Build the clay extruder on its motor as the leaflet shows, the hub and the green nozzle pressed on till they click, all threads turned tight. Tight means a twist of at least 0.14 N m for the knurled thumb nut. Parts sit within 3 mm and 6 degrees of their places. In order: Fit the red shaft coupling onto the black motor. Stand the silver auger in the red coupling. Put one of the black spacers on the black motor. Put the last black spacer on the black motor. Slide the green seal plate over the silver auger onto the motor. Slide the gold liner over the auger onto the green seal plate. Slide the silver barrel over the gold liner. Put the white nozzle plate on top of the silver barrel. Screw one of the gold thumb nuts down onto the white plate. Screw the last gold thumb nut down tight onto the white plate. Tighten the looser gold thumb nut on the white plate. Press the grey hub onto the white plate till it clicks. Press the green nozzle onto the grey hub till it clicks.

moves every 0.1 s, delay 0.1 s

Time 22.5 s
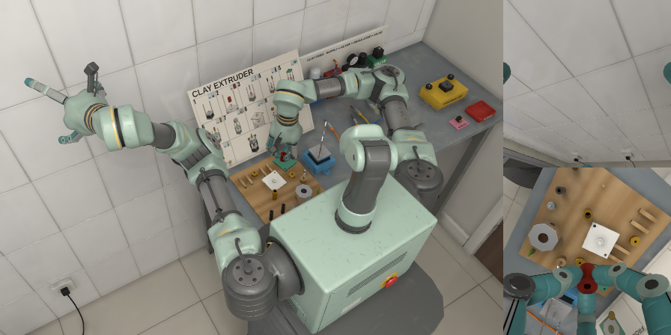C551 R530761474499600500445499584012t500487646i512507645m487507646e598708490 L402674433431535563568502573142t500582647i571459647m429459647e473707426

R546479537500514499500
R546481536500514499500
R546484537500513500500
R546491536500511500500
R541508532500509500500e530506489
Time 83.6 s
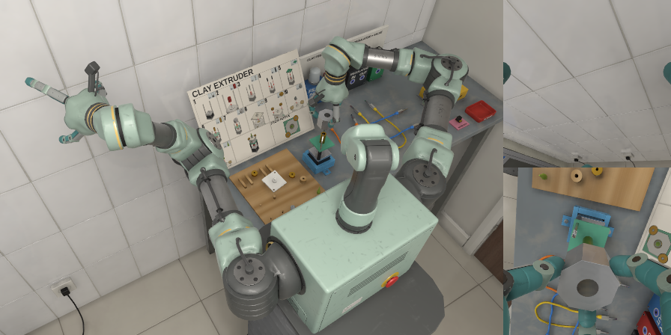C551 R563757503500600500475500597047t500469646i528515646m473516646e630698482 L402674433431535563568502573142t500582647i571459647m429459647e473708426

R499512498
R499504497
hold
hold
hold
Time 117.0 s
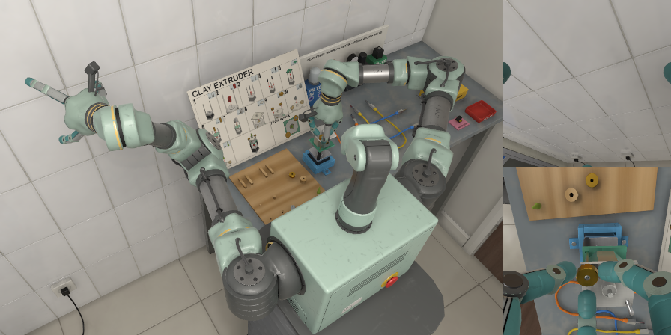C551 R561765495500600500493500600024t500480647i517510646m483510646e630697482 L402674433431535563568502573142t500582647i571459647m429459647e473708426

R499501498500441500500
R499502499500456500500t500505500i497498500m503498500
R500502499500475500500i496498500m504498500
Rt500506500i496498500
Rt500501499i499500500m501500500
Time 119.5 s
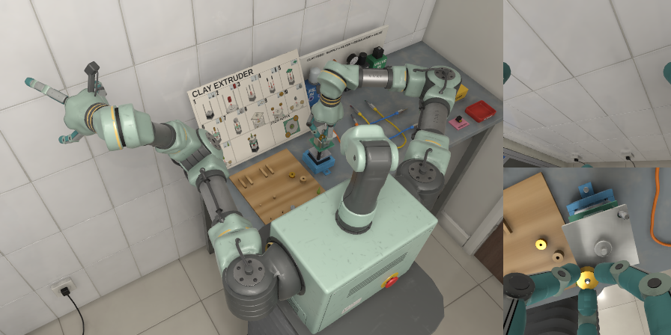C551 R561766495500600501590501457016t500484647i515508646m486508646e630705482 L402674433431535563568502573142t500582647i571459647m429459647e473708426

R500499498500573500500i489496495m508493495
R500499498500573500500
R500500498500573500500
R500499498500573500500
R500499498500573500500
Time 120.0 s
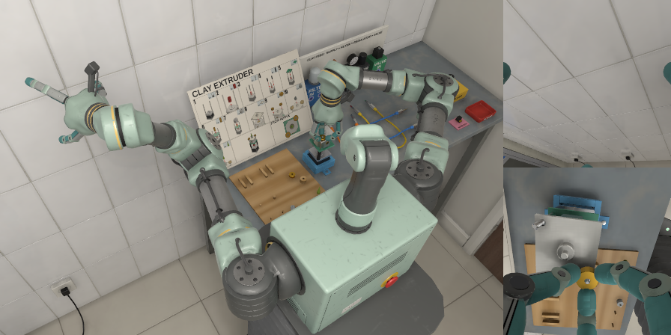C551 R561766495500600500500500400016t500484647i514508646m486508646e630711482 L402674433431535563568502573142t500582647i571459647m429459647e473708426

R499499498500573500500
R499500498500573500500
R499500498500573500500
R499499498500573500500
R499499498500573500500
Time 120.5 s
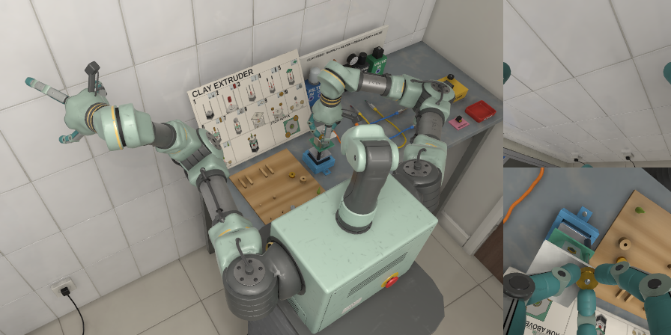C551 R561766495500600500410500456016t500484647i514509646m485508646e629717482 L403674433431535563568502573142t500582647i571459647m429459647e473708426

R499499498500570500500t500507497i493496497m507495497
R499500499500556500500t500502499i498499499m502498499
R500499499500537500500t500499500i501500500m499500500
R500499499500519500500t500498500i502501500m498501500
Rt500497500i502502500m498501500
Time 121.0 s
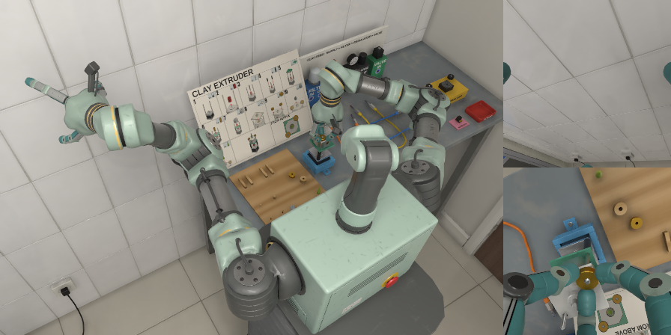C551 R561766495500600500409500541020t500483647i516509646m484509646e628723481 L402674433431535563568502573142t500582647i571459647m429459647e473708426

hold
Rt500498500
hold
R499498498501496500500m500501500
R499496498501475500500
R499493498500451500500
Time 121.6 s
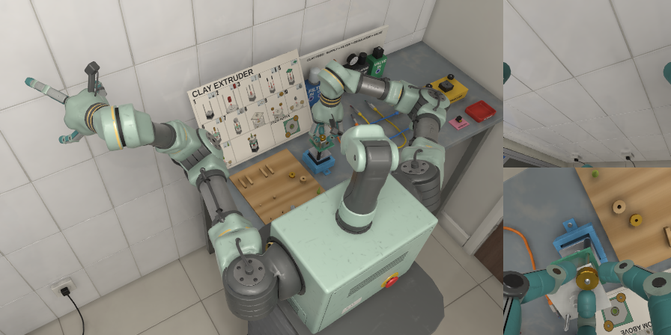C551 R561766495500600500408500540024t500480647i517510646m483510646e628723481 L402674433431535563568502573142t500582647i571459647m429459647e473708426

R500493499500434500500
R500496499500428500500i501500500m499500500
R500498499500427500500
R500498498500427500500
R500498498500428500500
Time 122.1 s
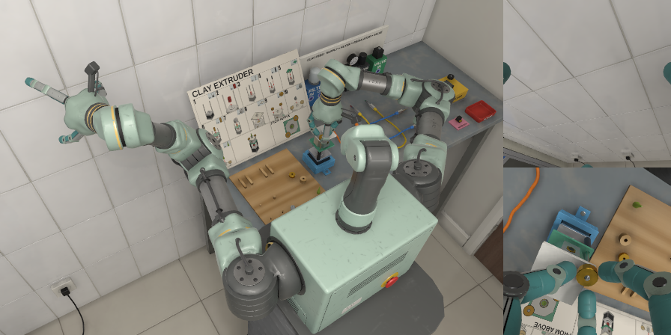C551 R561765495500600500424500435025t500480647i518510646m482510646e629715482 L402674433431535563568502573142t500582647i571459647m429459647e473708426

R500498498500427500500
R499499498500427500500
R499498499500427500500
R500499499500427500500
R500498499501427500500
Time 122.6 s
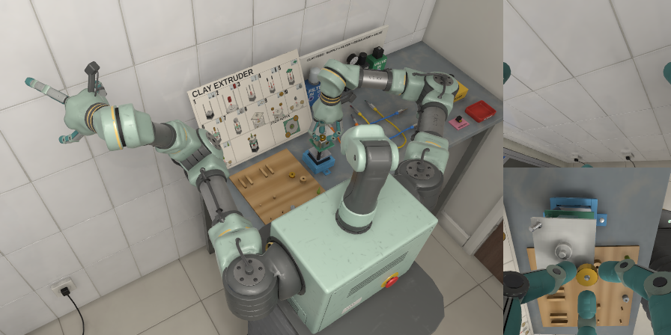C551 R561765495500600500514500401025t500480647i518510646m482510646e630710482 L402674433431535563568502573142t500582647i571459647m429459647e473708426

R500499498501427500500
R500498498500427500500
R500498498500427500500
R500498499500427500500
R500498498500427500500
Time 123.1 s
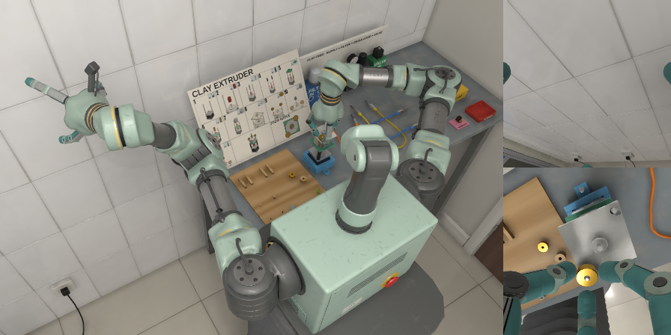C551 R561765495500600500595500469025t500480647i518510646m482510646e630705483 L402674433431535563568502573142t500582647i571459647m429459647e473708426

R500499498500427500500
R499499498500427500500
R500499498500427500500
R499498499501427500500
R500498499500427500500
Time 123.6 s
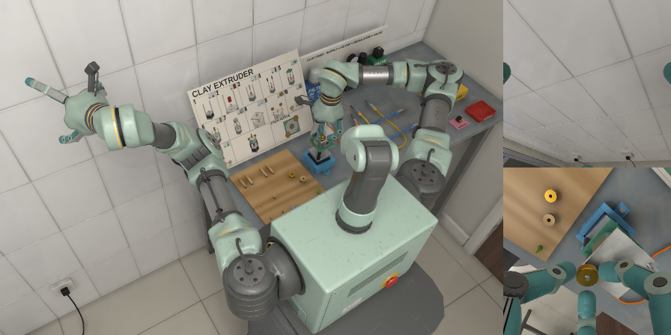C551 R561765495500600500569500572025t500480647i518510646m482510646e630700483 L402674433431535563568502573142t500582647i571459647m429459647e473708426

R500498499500427500500
R500498498500427500500
R499498498500427500500
R499499498500429500500
R499501499500441500500
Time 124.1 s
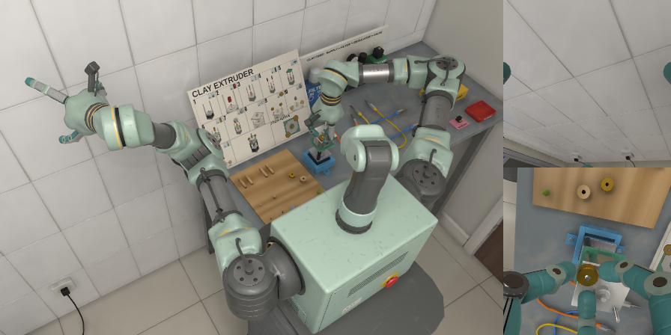C551 R561765495500600500466500594025t500480647i518510646m482510646e630696482 L402674433431535563568502573142t500582647i571459647m429459647e473708426

R500503499501456500500t500505499i497498500m503498500
R500502498501475500500t500506499i496498500m504498500
R500500498i496498500m504498500
R500499499500498500500t500499500i498499500m504498500
Rt500503499i497497498m504498498
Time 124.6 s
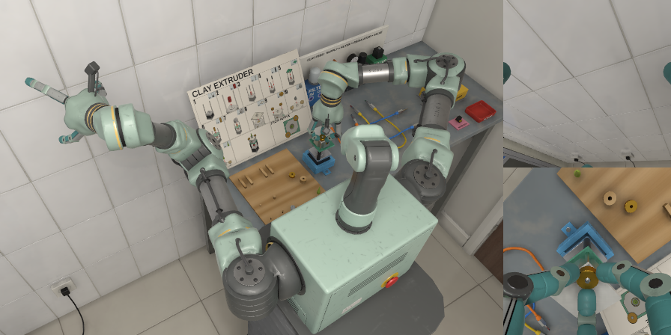C551 R561766495499600501424499565019t500483647i515510647m484509647e629694482 L403674433431535563568502573142t500582647i571459647m429459647e473708426

R499499499t500507497i493495496m508496496
Rt500510496i489493494m510494494
hold
R500499498500504500500
R500499498500525500500m509496495
R500499498500549500500i491494495
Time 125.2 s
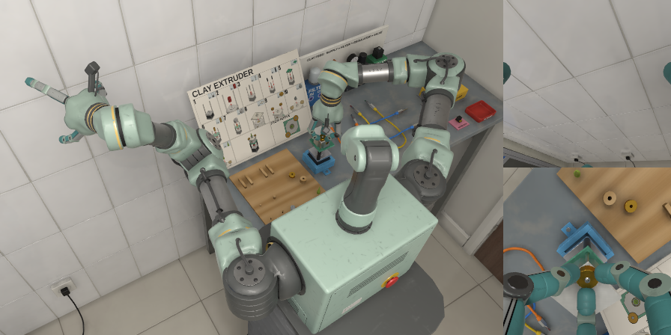C551 R561766495500600500425500566016t500484647i514508646m486507646e629694482 L403674433431535563568502573142t500582647i571459647m429459647e473708426

R499499498500566500500
R499500499500572500500t500507497i491496496m506495497
R500501499500573500500t500504498i496499498m501497499
R500502499500574500500i496499499m503497499
R500502499500574500500t500501500i495499498m505497498
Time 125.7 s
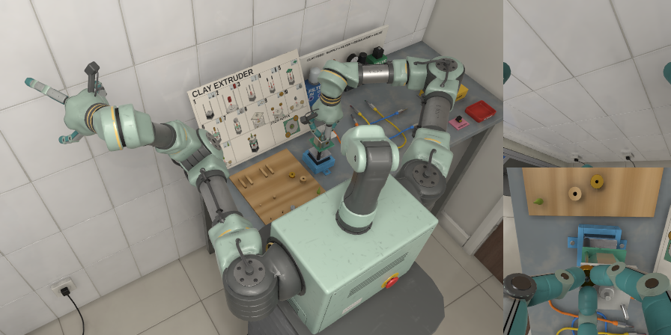C551 R561765495500600500505500600009t500489644i512505644m488507644e630698483 L402674433431535563568502573142t500582647i571459647m429459647e473708426

R500502498500574500500t500502499i494498497m506496497
R500502498500573500500m507495497e499509501
R500502498500573500500i493497497
R500502498500573500500
R500502498500574500500t500503499
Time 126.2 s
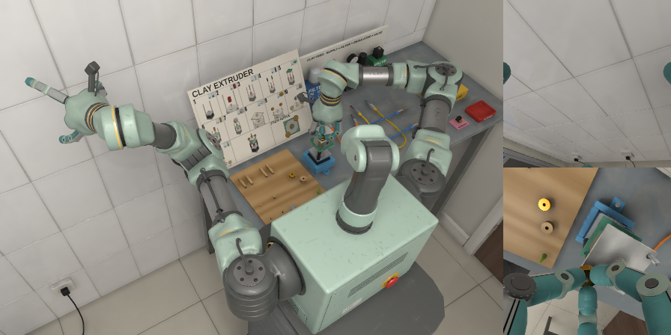C551 R561765495500600500592500539009t500489644i512505644m489507645e630702483 L403674433431535563568502573142t500582647i571459647m429459647e473708426

R500502498500574500500
R500502498500574500500
R499502498500573500500m507495496
R499502498500573500500
R499502498500573500500
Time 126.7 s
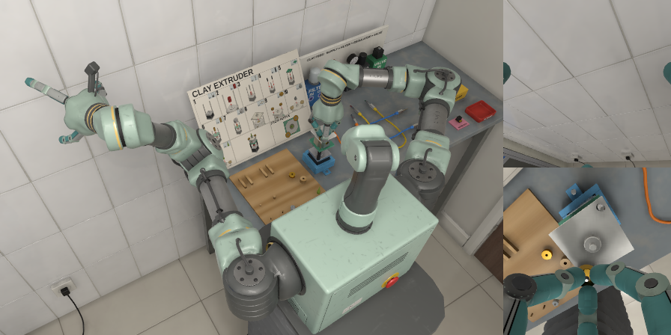C551 R561765495500600500575500434008t500489644i512505645m489507645e630707482 L402674433431535563568502573142t500582647i571459647m429459647e473708426

R499503499500574500500
R499503499500574500500
R499503499500573500500
R499503499500573500500
R500503499500573500500
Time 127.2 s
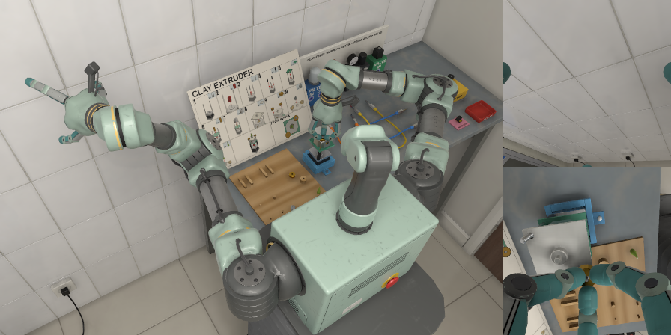C551 R561765495500600500463500407008t500489644i512505645m489507645e629714482 L402674433431535563568502573142t500582647i571459647m429459647e473708426

R500503499500574500500
R500503499500574500500
R500503499500574500500
R500503499500570500500
R500503499500556500500t500500499i496500498m504497498
